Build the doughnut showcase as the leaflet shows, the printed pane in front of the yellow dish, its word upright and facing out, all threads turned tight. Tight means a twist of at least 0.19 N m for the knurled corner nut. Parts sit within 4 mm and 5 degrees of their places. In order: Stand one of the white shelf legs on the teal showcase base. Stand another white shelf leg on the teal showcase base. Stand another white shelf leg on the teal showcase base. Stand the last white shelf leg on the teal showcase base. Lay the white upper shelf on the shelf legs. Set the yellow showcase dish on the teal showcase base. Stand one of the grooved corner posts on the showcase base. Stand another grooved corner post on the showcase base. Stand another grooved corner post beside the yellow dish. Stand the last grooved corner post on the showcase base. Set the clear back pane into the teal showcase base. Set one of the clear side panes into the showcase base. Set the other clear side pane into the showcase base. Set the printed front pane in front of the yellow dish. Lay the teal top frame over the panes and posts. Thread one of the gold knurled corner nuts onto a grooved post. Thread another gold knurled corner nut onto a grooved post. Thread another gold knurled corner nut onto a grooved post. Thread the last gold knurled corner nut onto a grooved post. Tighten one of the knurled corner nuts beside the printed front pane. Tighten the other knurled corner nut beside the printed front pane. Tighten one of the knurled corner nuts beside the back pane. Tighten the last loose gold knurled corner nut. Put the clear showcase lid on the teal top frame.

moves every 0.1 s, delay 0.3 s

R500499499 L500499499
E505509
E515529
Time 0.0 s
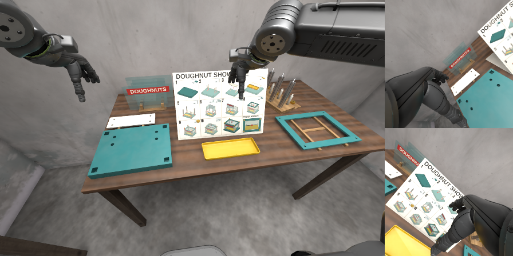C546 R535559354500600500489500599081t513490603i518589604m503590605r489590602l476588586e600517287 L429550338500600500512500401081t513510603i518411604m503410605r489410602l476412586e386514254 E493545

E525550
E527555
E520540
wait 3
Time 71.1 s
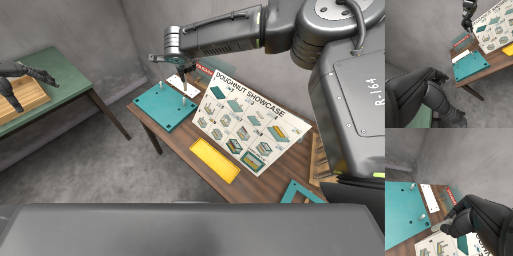C559 R492597366501600500517499598003t513527604i513549606m506537554r491536548l482535544e553528311 L398569317500600500458500409081t513510603i518411604m503410605r489410602l476412586e372557232 E500558

R503565499e492553502
R503554499e494546499
R503539498e498538498
R503522498
hold
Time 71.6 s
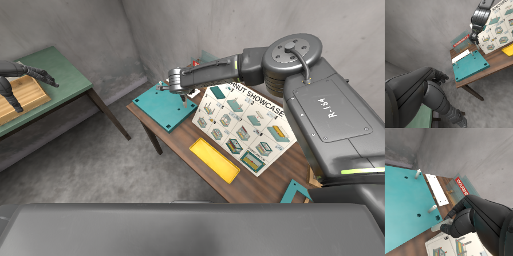C559 R491624366501600500520500598003t513527604i513549606m506537554r491536548l482535544e550548314 L398569317500600500458500409081t513510603i518411604m503410605r489410602l476412586e372557232 E500558

R503503499
hold
hold
hold
R501499499
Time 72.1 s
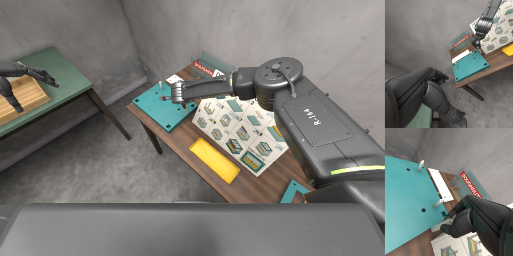C559 R492635366500600500520499598003t513527604i513549606m506537554r491536548l482535544e549557313 L398569317500600500458500409081t513510603i518411604m503410605r489410602l476412586e371557232 E500558

R502499499
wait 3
B502502500
B507508500
B516517500
Rt501508498 B525527500
B533536499
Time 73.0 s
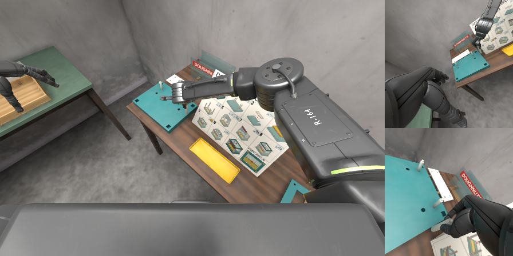C559 R492635366500600501520499598003t513527604i513549606m506537554r491536548l482535544e550557313 L398569317500600500458500409081t513510603i518411604m503410605r489410602l476412586e371557232 E500558

B538543499
R499500500 B542547499
B544549500
B544548500
B542546500
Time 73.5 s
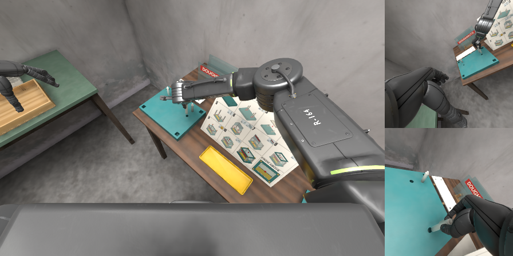C559 R492635366500600500520500598003t513527604i513549606m506537554r491536548l482535544e549558313 L397569318500600500458500409081t513510603i518411604m503410605r489410602l476412586e371556232 E500558

B538541499
B531535499
B523526500
B515517500
hold
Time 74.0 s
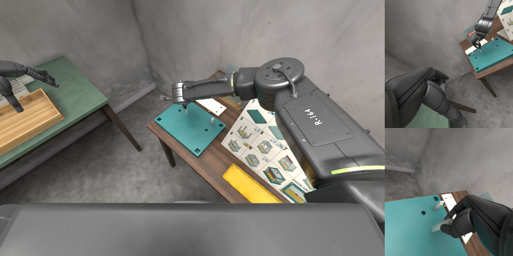C559 R493635365500600500520500598003t513527604i513549606m506537554r491536548l482535544e551557313 L398569317500600500458500409081t513510603i518411604m503410605r489410602l476412586e372557231 E500558

hold
hold
hold
hold
hold
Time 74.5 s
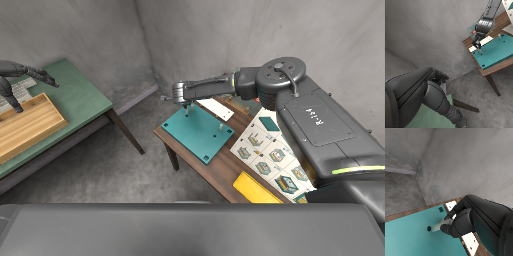C559 R493635365501600500520500598003t513527604i513549606m506537554r491536548l482535544e552557312 L398569317500600500458500409081t513510603i518411604m503410605r489410602l476412586e373557231 E500558

hold
hold
R502499499
R499503501501500499500
R496507503502500497500
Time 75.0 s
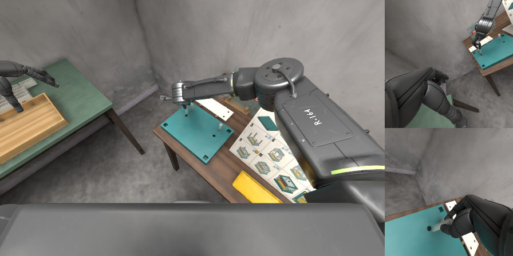C559 R492635366500600500520500598003t513527604i513549606m506537554r491536548l482535544e550557313 L398569317500600500458500409081t513510603i518411604m503410605r489410602l476412586e372557231 E500558

R496507503
R498504501
hold
hold
hold
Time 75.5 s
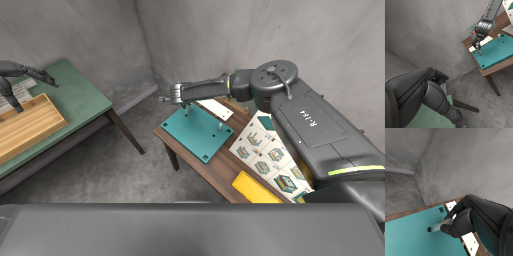C559 R491637367503600502520498598003t513527604i513549606m506537554r491536548l482535544e547559313 L398569317500600500458500409081t513510603i518411604m503410605r489410602l476412586e371557232 E500558

hold
R501500499
R501502499
R501504499
R501506499
R501506499
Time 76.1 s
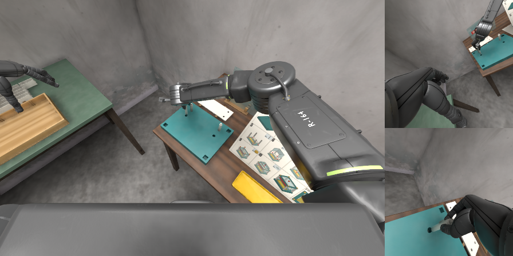C559 R491637367503600502520497598003t513527604i513549606m506537554r491536548l482535544e547559313 L398569317500600500458500409081t513510603i518411604m503410605r489410602l476412586e372557232 E500558

R500506499
R500506499
R500506499
R501505499t500508498
R501504499
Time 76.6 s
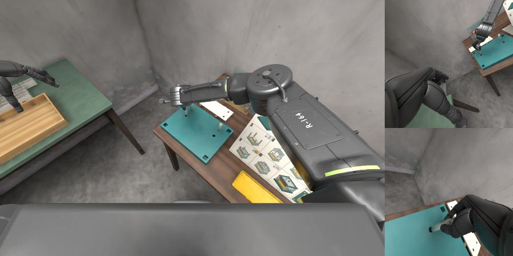C559 R491640367503600502520497598003t513527604i513549606m506537554r491536548l482535544e546561312 L398569317500600500458500409081t513510603i518411604m503410605r489410602l476412586e372557232 E500558

R502503499
R501504499
R501505499e499509498
R501506499e498512498
R501506499500501500500e499512497
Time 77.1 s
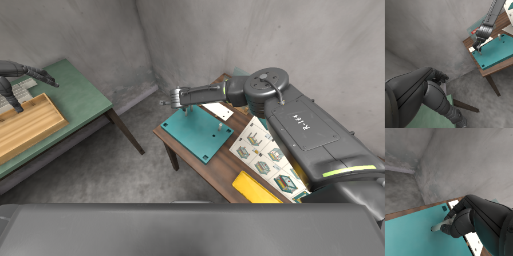C559 R491642367503600502520497598003t513527605i513548606m506537554r491536548l482535544e545563312 L398569317500600500458500409081t513510603i518411604m503410605r489410602l476412586e372557232 E500558

R502506499
R501506499
R501506499
R501506499
R501506499
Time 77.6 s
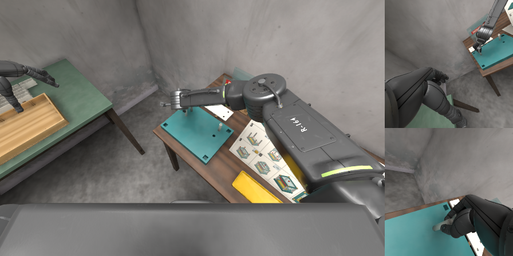C559 R491644367503600502520497598003t513527605i513548606m506537554r491536548l482535544e545566311 L398569317500600500458500409081t513510603i518411604m503410605r489410602l476412586e372557232 E500558

R501505499e498509498
R501503499
hold
R501499499
hold
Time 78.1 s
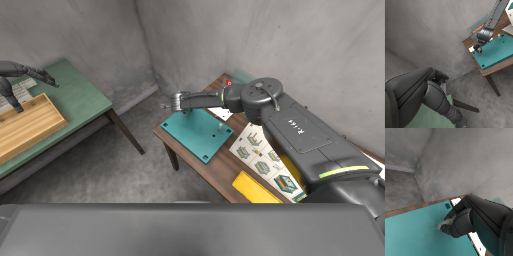C559 R491647367503600502521497598003t512527605i513548606m506537554r491536548l482535544e545569311 L398569317500600500458500409081t513510603i518411604m503410605r489410602l476412586e372557232 E500558

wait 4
Rt501507498i501492497
Rt500503499i500497499
Rt500499500i500501500
Rt500499500
Rt500498500i500502500
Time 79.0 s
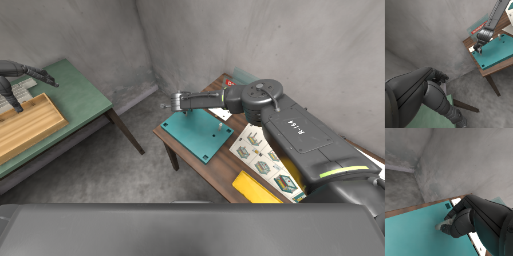C559 R491647367503600502521497598003t512527605i513548606m506537554r491536548l482535544e545569311 L398569317500600500458500409081t513510603i518411604m503410605r489410602l476412586e372557232 E500558

Rt500498500i500502500
Rt500496500i499505500
Rt500491500i499511500m500501503r500499503l500500502
Rt500493500m500500504l500500503
Rt500496500r500500503l500499502
Rr500500503l500499502
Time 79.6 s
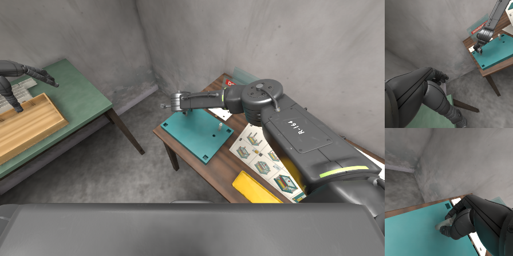C559 R491647367503600502521497598010t512523605i513553606m506537554r491536548l482535544e545569310 L398569317500600500458500409081t513510603i518411604m503410605r489410602l476412586e372557232 E500558

Rm499499504l500500501
Rl500500501
Rr500500502l500500501
R501498498i500499500l500500501
R501492498l501500501
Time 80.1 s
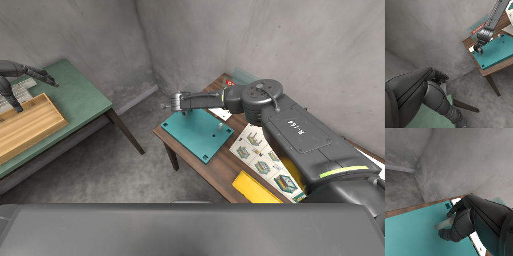C559 R491647367503600502521497598019t512517605i512562606m506537559r491535553l481534547e545569310 L398569317500600500458500409081t513510603i518411604m503410605r489410602l476412586e372557232 E500558

R502483499r500499501l501500501
R504474500500499500500
R507469502
R520468508500497500500l500500501e522476506
R536470515500496500500
R551473520500494500500
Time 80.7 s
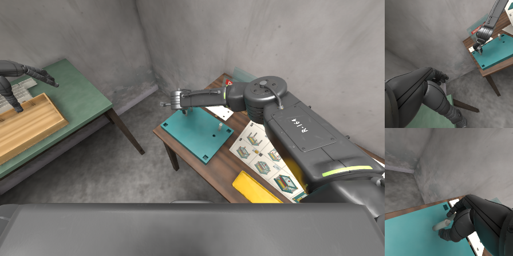C559 R491643367503600502520497598019t512517605i512561606m505536562r491534555l482534549e547567311 L398569317500600500458500409081t513510603i518411604m503410605r489410602l476412586e372557232 E500558

R560477521499494500500l500499500
R565480519499493500500e552482495
R566482515499494501500l501499500e551483492
R567483511500493501500e551483489
R568484506500494501500
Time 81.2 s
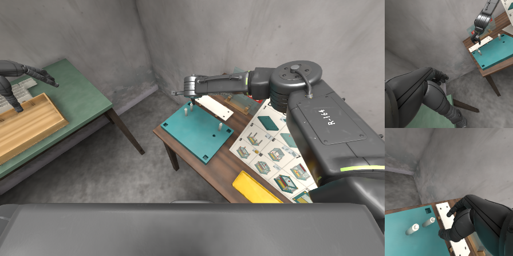C559 R505631373503600502514497599019t512517605i512561606m505536562r491534555l482533550e561558313 L398569317500600500458500409081t513510603i518411604m503410605r489410602l476412586e372557232 E500558

R569485501500493500500
R569486496500493500500
R569487490499493500500e551488473
R568488486499494500500e549487469 Le500497501
R566488480499494500500e548487465 Le500497502
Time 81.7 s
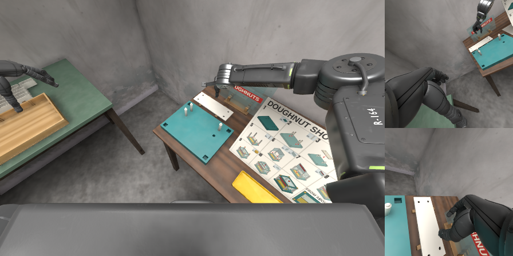C559 R532625378502600502505498600019t512517605i512561606m505536562r491534555l482533550e583551307 L397569317500600500458500409081t513510603i518411604m503410605r489410602l476412586e371557232 E500558

R564489475499494501500e547490460
R563489470499493501500e545493457
R561490466499493501500e543493452
R558491463500493500500e539494450
R554492461500494500500
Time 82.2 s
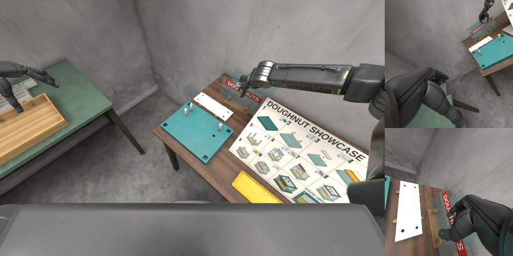C559 R559620372502600502496498600019t512517605i512561606m505536562r491534555l482533550e604547294 L397569317500600500458500409081t513510603i518411604m503410605r489410602l476412586e371557232 E500558

R545493464499495500500
R535494470499496500500
R522497480499497500500
hold
hold
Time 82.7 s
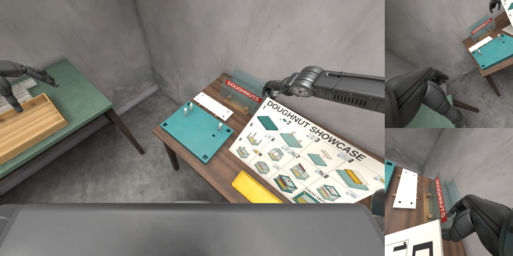C559 R582616358501600502487498599019t512517605i512561606m505536562r491534555l482533550e620545274 L397569318500600500458500409081t513510603i518411604m503410605r489410602l476412586e371557232 E500558

hold
hold
hold
B499498499
B497491495
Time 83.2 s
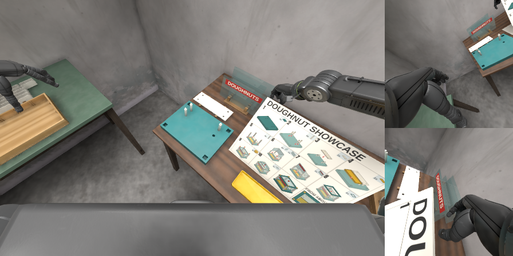C559 R588616354501600501484499599019t512517605i512561606m505536562r491534555l482533550e623545267 L397569318500600500458500409081t513510603i518411604m503410605r489410602l476412586e371556232 E500558

R501499498 B493480488
B489467480
B485456474
B481447469
B478441466
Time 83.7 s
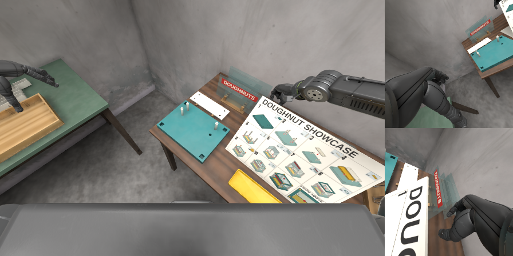C559 R589615353502600501484499599019t512517605i512561606m505536562r491534555l482533550e624545268 L398569317501600500458500409081t513510603i518411604m503410605r489410602l476412586e372557231 E500558

B477438463
B477438463
B478440464
B480444467
B483451471
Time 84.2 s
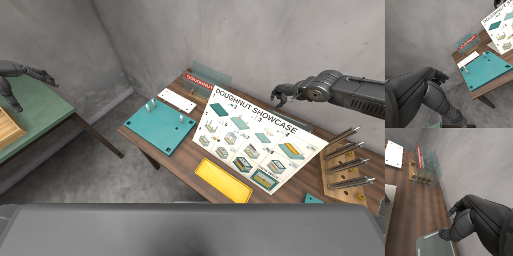C559 R588616353501600501484499599019t512517605i512561606m505536562r491534555l482533550e619545270 L397568317500600500458500409081t513510603i518411604m503410605r489410602l476412586e367557231 E500558

B486461477
B490472483
B495485491
hold
hold
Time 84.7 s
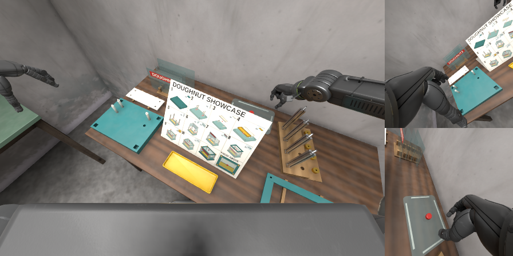C559 R587616354500600501484499599019t512517605i512561606m505536562r491534555l482533550e620545269 L397568318500600500458500409081t513510603i518411604m503410605r489410602l476412586e367557232 E500558

hold
hold
hold
hold
hold
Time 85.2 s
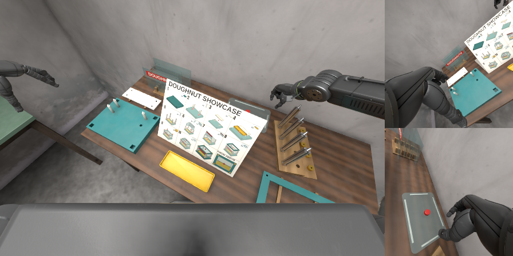C559 R588615353501600501484499599019t512517605i512561606m505536562r491534555l482533550e624545267 L397569318500600500458500409081t513510603i518411604m503410605r489410602l476412586e372556232 E500558

hold
R500486499500499500500
R505473498500498500500
R521467496500497500500
R538471493500497500500
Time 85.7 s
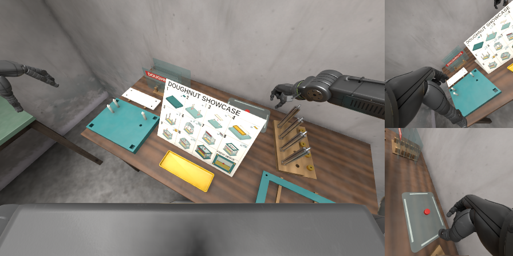C559 R588616353501600501484499599019t512517605i512561606m505536562r491534555l482533550e623545267 L397569318500600500458500409081t513510603i518411604m503410605r489410602l476412586e371557232 E500558

R553482491499496500500
R561493491500496501500
R564503491500496501500
R564511491500496500500
R562518491500496500500
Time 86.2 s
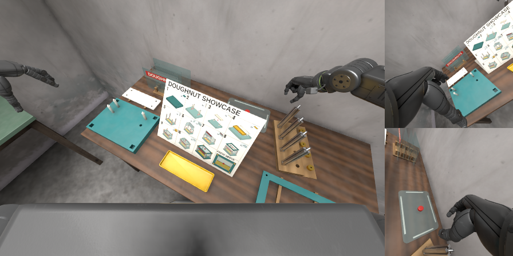C559 R600605352501600501480499598019t512517605i512561606m505536562r491534555l482533550e626545260 L397569318500600500458500409081t513510603i518411604m503410605r489410602l476412586e371557232 E500558

R557526491500496499500
R543539493500496499500
R528550495500497499500e496509517
R513558497500497499500e494511524
R506558498500497499500
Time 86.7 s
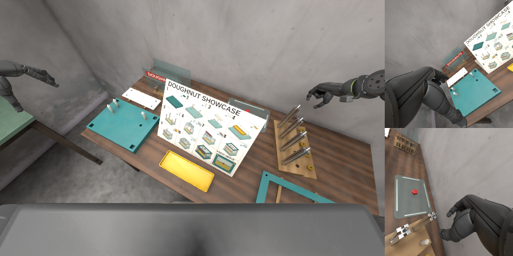C559 R624612349500600501474499597019t512517605i512561606m505536562r491534555l482533550e627548255 L397569318500600500458500409081t513510603i518411604m503410605r489410602l476412586e371557232 E500558

R501550498
R500539499
R500524499
hold
hold
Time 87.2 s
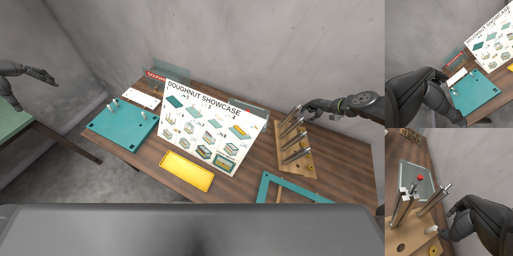C559 R630633348500600500470500595019t512517605i512561606m505536562r491534555l482533550e625552262 L397568318500600500458500409081t513510603i518411604m503410605r489410602l476412586e371556232 E500558

R499500499500500500500
hold
hold
R500510499
R500520499
R500528499500499499500
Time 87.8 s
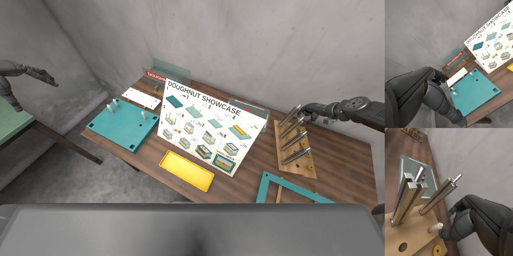C559 R629638348500600500470500595019t512517605i512561606m505536562r491534555l482533550e624555265 L397568318500600500458500409081t513510603i518411604m503410605r489410602l476412586e371556232 E500558

R500527499
R500519499
R500510499
hold
hold
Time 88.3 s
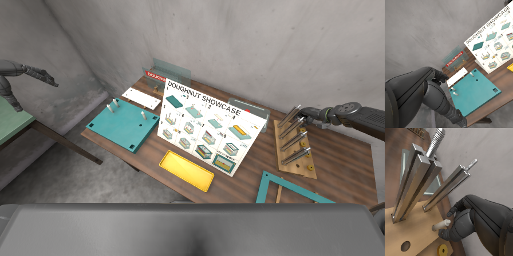C559 R630646348501600500469501595019t512517605i512561606m505536562r491534555l482533550e622560267 L397568318500600500458500409081t513510603i518411604m503410605r489410602l476412586e371556232 E500558

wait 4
R499499499
hold
R499499499
hold
hold
Rt500506500i500493500
hold
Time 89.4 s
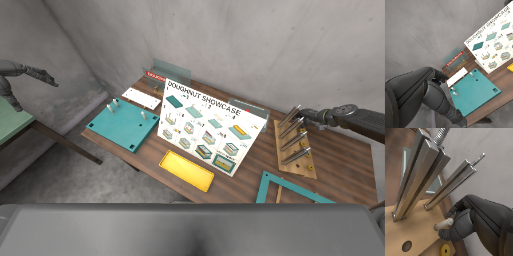C559 R629648348501600500469500595019t512517605i512561606m505536562r491534555l482533550e622561268 L397568318500600500458500409081t513510603i518411604m503410605r489410602l476412586e371556232 E500558

Ri500493500
Rt501505500i501493500
Rt501504500i501493500
Rt500505500i501493500
Rt500505500i501493500
Rt500502499i500496499
